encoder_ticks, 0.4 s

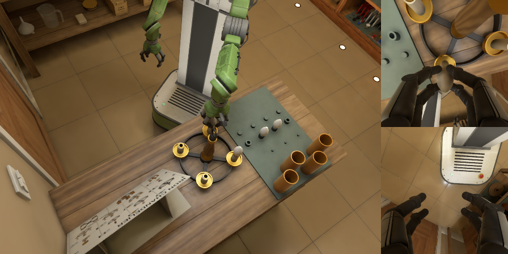R joints -9 -30 -11 105 159 75 73, 172 -185 702, 0 0 -100, -8 100 0, 70, tips 18 -43 147, 18 43 147, -18 43 147, -18 -43 147. L joints 15 -4 62 46 132 131 -113, 518 317 975, 0 0 -100, 65 -76 0, 7, tips 21 10 145, 18 -13 145, -18 -8 145, -18 12 146. Torso joints 828. Base. Camera 1132 437 2029, -45 -16 -88, -46 88 8
1951,1704,1927,3243,3852,2907,2876,70,18,-43,147,18,43,147,-18,43,147,-18,-43,147,2222,1998,2757,2573,3551,3542,766,7,21,10,145,18,-13,145,-18,-8,145,-18,12,146,828,0,0,2048

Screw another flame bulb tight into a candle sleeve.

1951,1704,1927,3243,3852,2907,2876,70,18,-43,147,18,43,147,-18,43,147,-18,-43,147,2222,1999,2758,2570,3550,3544,761,23,19,21,147,18,-22,146,-18,-21,146,-18,22,146,829,0,0,2048
